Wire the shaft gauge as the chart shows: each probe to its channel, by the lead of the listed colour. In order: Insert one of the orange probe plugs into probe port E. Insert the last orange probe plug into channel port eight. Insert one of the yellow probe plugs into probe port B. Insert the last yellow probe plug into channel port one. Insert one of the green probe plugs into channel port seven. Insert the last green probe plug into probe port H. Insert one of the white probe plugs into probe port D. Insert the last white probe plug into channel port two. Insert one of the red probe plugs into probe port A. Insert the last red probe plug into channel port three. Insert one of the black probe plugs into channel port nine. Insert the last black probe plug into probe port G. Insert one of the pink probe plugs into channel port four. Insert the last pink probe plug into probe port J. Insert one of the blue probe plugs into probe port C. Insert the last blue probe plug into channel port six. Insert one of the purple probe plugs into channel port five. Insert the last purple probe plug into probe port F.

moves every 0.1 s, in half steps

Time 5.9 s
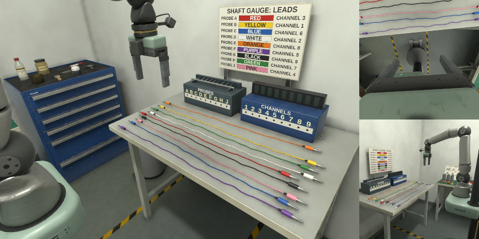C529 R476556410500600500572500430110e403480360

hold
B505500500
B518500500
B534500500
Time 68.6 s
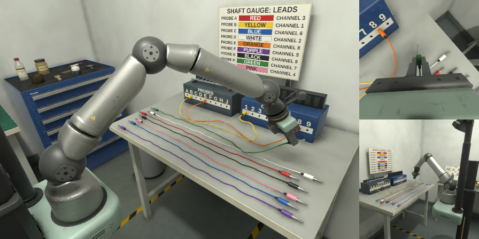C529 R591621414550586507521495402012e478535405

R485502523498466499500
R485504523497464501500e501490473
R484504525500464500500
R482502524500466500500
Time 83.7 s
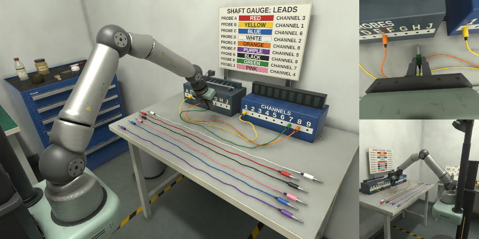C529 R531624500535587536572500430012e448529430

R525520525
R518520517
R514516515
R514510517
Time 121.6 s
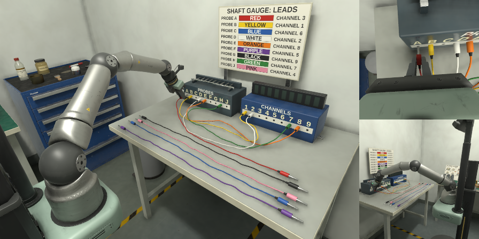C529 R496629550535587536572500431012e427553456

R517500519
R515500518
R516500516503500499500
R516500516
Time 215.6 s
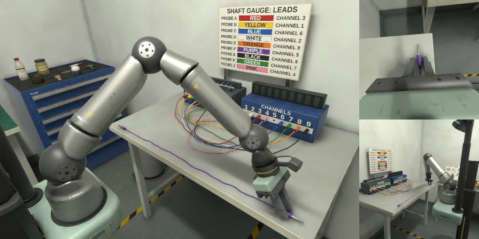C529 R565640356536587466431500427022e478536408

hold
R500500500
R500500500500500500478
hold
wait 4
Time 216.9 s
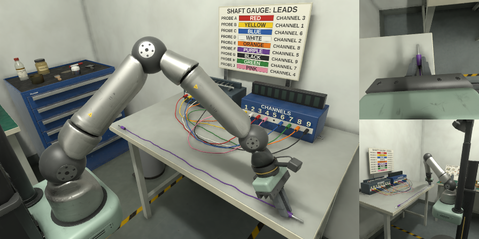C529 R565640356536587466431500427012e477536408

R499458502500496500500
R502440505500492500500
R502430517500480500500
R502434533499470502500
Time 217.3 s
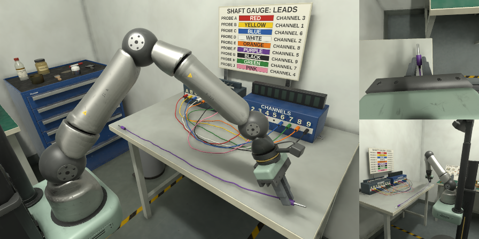C529 R565628358539587469437500422014e471528405

R502450545500466500500
R503470557500464500500
R502486561500464500500
R504496566500464500500
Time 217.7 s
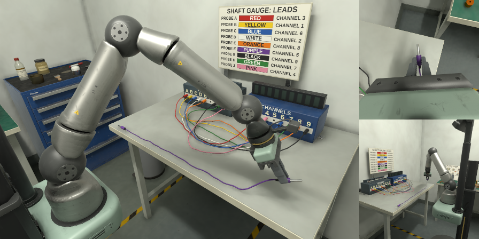C529 R566620370546587480461500408012e464521400

R504502566500464500500
R504502566500462500500
R502504565500464500500
R502504565500464500500
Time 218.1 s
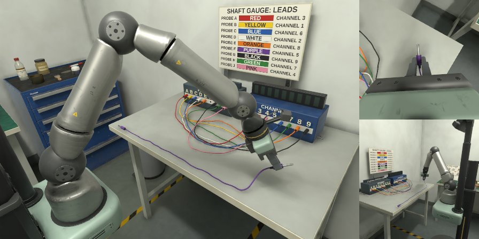C529 R567620385550587493488499401012e463519395

R501504567502464501500
R502502565502464501500
R504502566500464500500
R504502566501464498500
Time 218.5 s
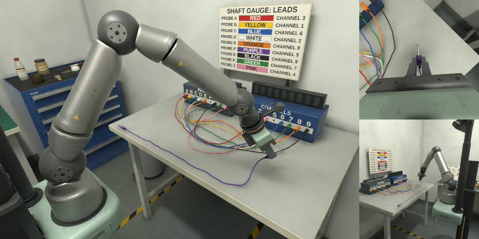C529 R567621399549587507515499401012e464518390

R502504565502464501500
R502504565502464501500
R504504566500464500500
R502504565500464500500
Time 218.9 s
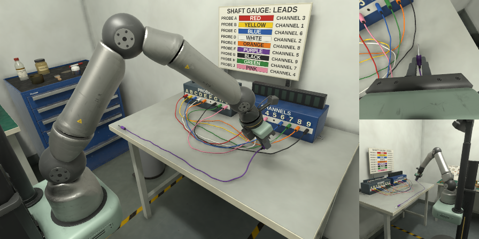C529 R568622414545587520542500409012e468520386

R502502565500462500500
R505502565501464498500
R503504568502468501500
R502504570502472501500
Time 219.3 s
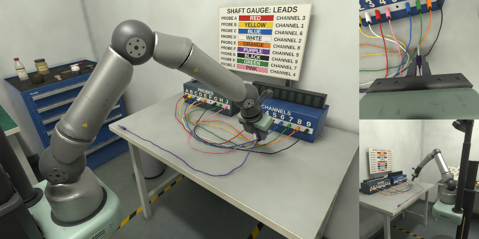C529 R568622427539587531562500422012e473524385

R504504562500482500500
R506504551500490500500
R507502536
R508502518
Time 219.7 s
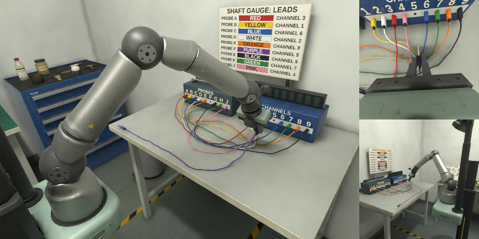C529 R570623440535587536572500430012e477528389

R504502509
hold
hold
hold
hold
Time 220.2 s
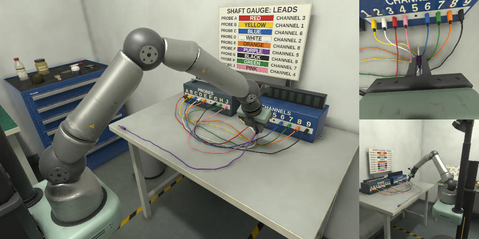C529 R570624441535587536572500430012e477528389

R499498490
R499498477500502500500
R499498456500510500500
R498496439500518500500
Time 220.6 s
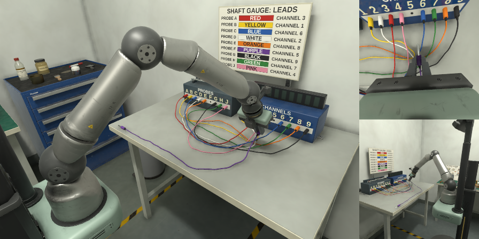C529 R570624436536587535569500428012e476527387

R497494432500526500500
R498498435500532500500
R500498436500536500500
R498496435500536500500
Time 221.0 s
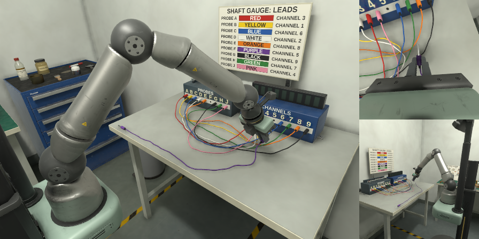C529 R570623421543586526551500414012e471522386

R496496434500536500500
R498498435498538499500
R498498435497536501500
R497498436499536502500
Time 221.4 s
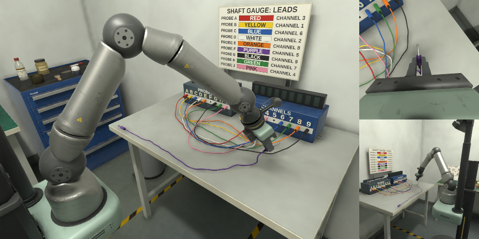C529 R569622409548586514528500404012e467520390

R497496436500538500500
R497496436500536500500
R495496435500536500500
R496498434500536500500
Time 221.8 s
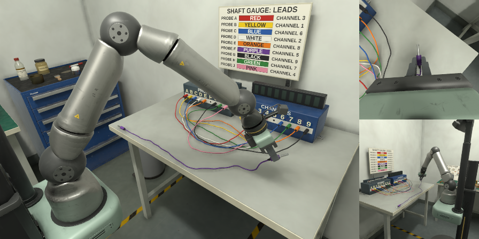C529 R568621394550587501501501400012e464519394

R495498435497536501500
R495498435497538501500
R494496437500538500500
R495498435500536500500e507514529
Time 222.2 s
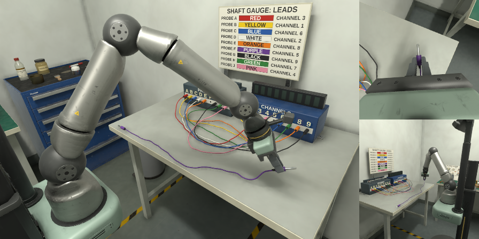C529 R567620378547587485469500405012e464521400

R495498435500536500500
R494502437500536500500
R495510435500536500500
R494524441500536500500
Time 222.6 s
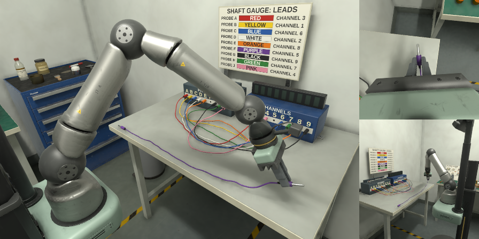C529 R566621364541587473444501417012e467525404

R496548454498528499500
R497568469497520501500
R498568483499512502500
R498554495
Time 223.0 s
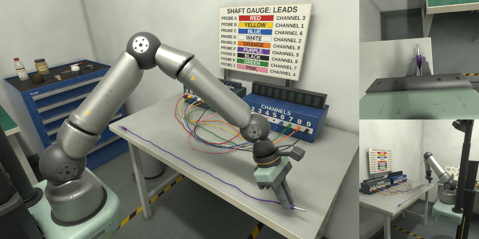C529 R565632357536587465431499427012e475533408

R498536499
R499522502
R499510502
hold
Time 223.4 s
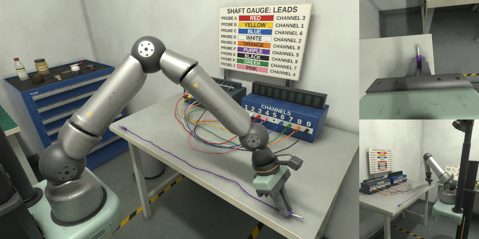C529 R565639356536587465431500428012e477536408

hold
R499504502500500500510
hold
hold
hold
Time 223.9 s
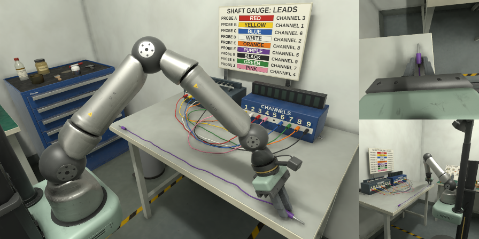C529 R565639356536587465431500428022e477536408

R500496500
R500490500
R500480500
R502470501
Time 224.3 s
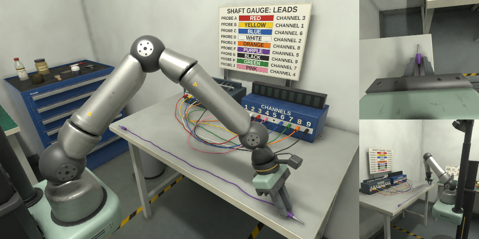C529 R565637356536587465431500428022e476535408

R500464500
R500466500
R501474498
R501482498
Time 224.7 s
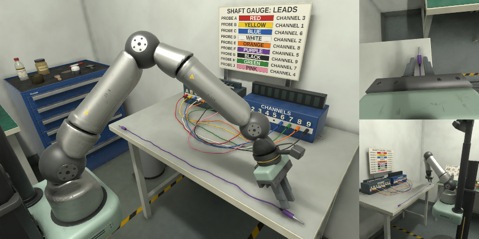C529 R565630356536587465431500428022e473532408

R500490500
hold
hold
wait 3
R501506498502500501500
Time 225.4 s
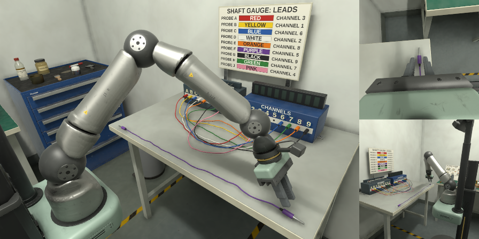C529 R565629356536587465431500428022e473531408

R504516497503500502500
R505528496504502505500
R505536496507504508500
R504540497506504506500
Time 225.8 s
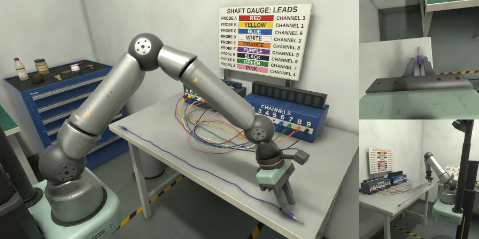C529 R566633356533588467430500428022e477534405

R501536498503502502500
R499526502502500501500
R500516500
hold
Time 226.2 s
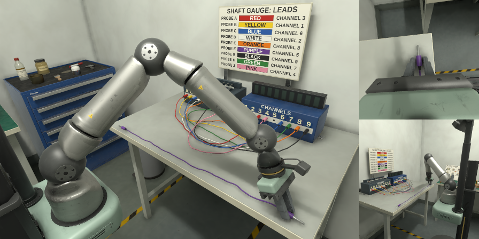C529 R566641355531590469429500429022e480537405

hold
R500502500500500500478
hold
hold
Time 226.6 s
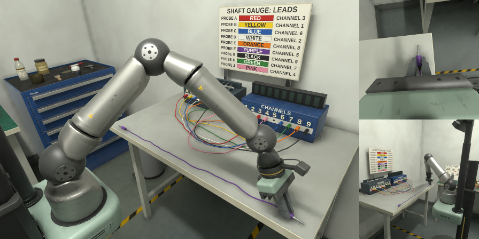C529 R566641355531590469429500429013e480537405

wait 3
R500490500
R500478500
R502456501500496500500
R502438505500490500500
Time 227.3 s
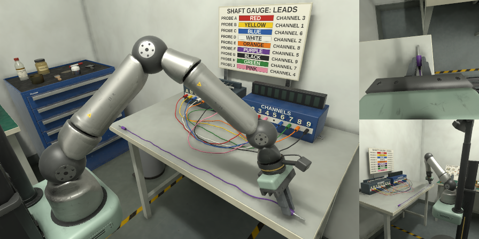C529 R566636356531590470430500429012e478534404

R499428518500480500500
R500434532501470498500
R501452547501464498500
R503470557501462498500
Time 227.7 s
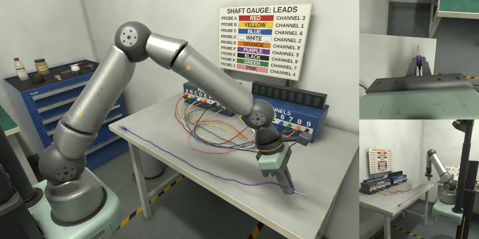C529 R566623361537590476443501418012e469524400

R503488564499464497500
R502498565499464497500
R503502568501462498500
R502502565501464498500
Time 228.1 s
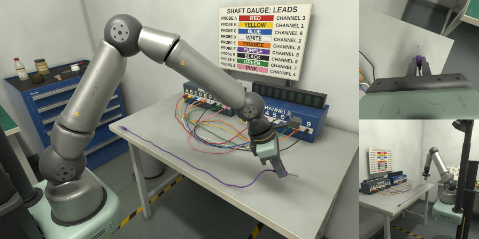C529 R567621377544589489472501404012e465520396

R502502565501464498500
R501502567501464498500
R502502565501464498500
R502502565501462498500
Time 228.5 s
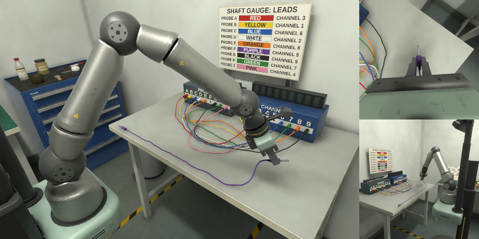C529 R567621390547588500496502400012e465519392

R504504566499462497500
R504502566499464497500
R501504567501464498500
R500504564501464498500
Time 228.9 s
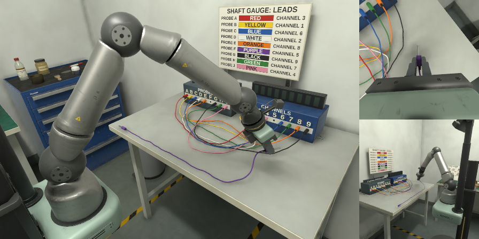C529 R568622406546588514528501404012e467519389

R502502565501464498500
R503502568501462498500
R502504565501462498500
R501504567501464498500
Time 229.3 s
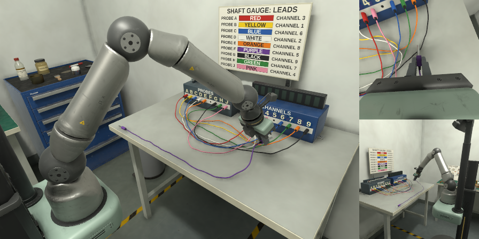C529 R568622419542587526551501414013e471522386

R502502570501468498500
R502502570501472498500
R503502564501480498500
R505504553500490500500
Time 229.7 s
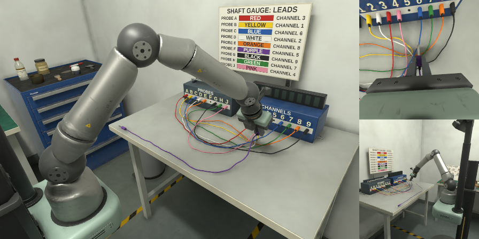C529 R569623436536587535570500429013e475526387

R507504536500496500500e508512527
R507504520e504510521
R505500507e502506508
Re502502501
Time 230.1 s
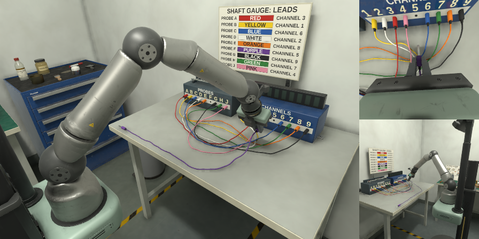C529 R570624441535587536572500430013e476528391

hold
hold
hold
R507500508
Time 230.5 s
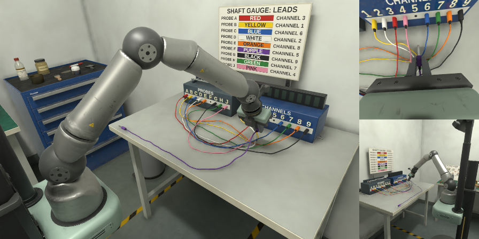C529 R570623441535587536572500430013e477528391

R516500516
R527502529
R537500539501500498500
R542502547
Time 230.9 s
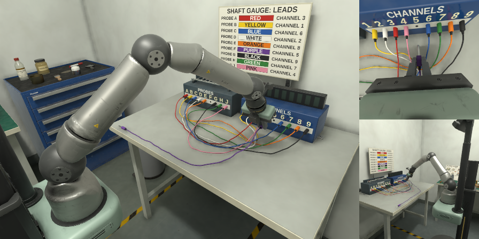C529 R577624448535586536572500430013e480533395

R543506542
R534514533
R525520525
R519518520501500498500
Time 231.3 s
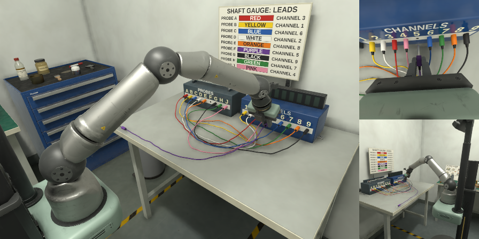C529 R584627455535586536572500430013e486542401

R514516515
R514508515
R516504516
R517502519
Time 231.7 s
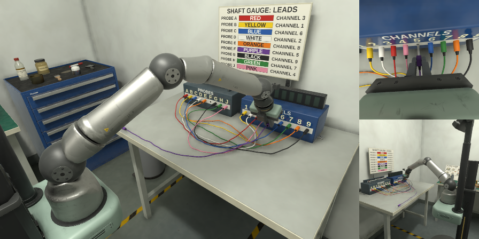C529 R587629458535586536572500430013e488547403

R519500520
R518498517
R514498515
R516500516
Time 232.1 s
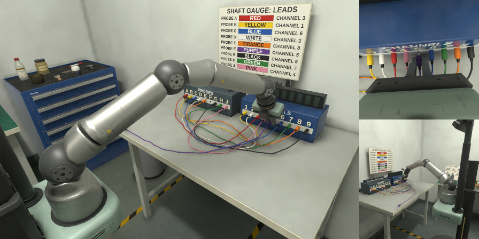C529 R590629462535587536572500430013e490552406

R514500515
R518500517
R520500518
R520500518
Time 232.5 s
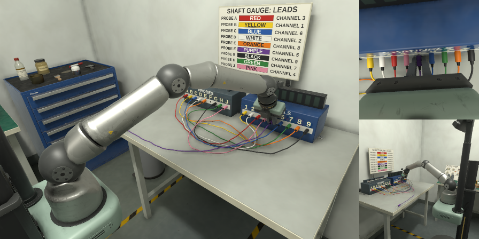C529 R592629464534587536572500431012e492555407

R514498515
R508498509
R503498502
R498498499
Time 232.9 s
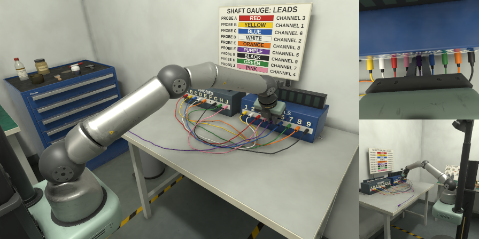C529 R593629464535587536572500431012e492556408

R496498495
R494498494
hold
hold
hold
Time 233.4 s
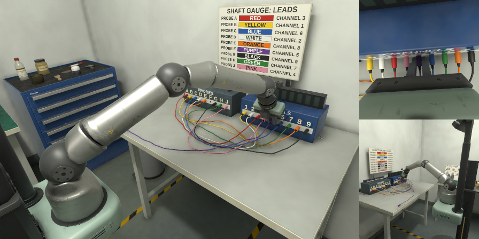C529 R592629464536586537572500430012e491555407

R496498495499498502510
hold
hold
hold
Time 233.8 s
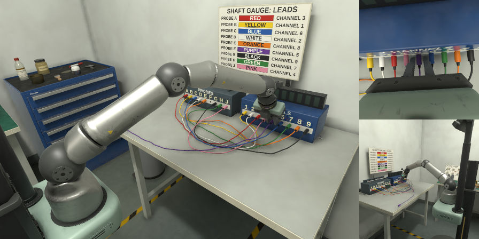C529 R592629463535586536572500431022e491554407

R498496499
R496486495
R491470491
R483454486
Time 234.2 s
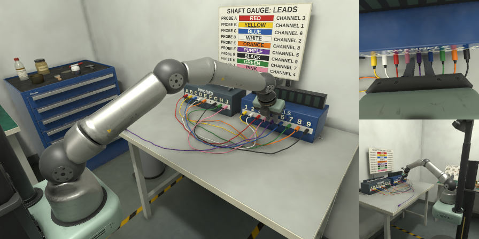C529 R591625462535586537572500431022e490551406

R462448486500496500500
R435450493500492500500
R413466504500486500500
R403486514500480500500
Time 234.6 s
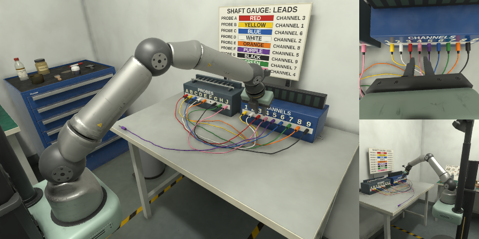C529 R575615462533586540578500437022e481536401

R398500518499474502500
R394502521499470502500
R394502521500468500500
R396502522500468500500
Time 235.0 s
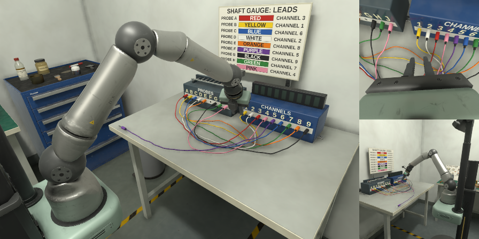C529 R552616466523586546590499456022e472525396

R396502522499468502500
R394502521499468502500
R394502521499468502500
R396502522499470502500
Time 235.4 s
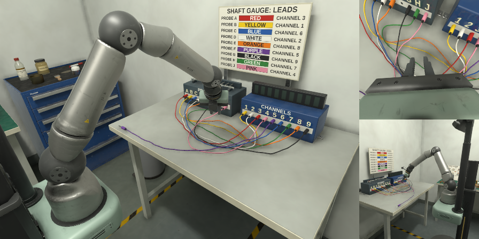C529 R531616470513586549597499476022e464519391

R396502522499468502500
R395502519499468502500
R395502519500468500500
R394502521500468500500
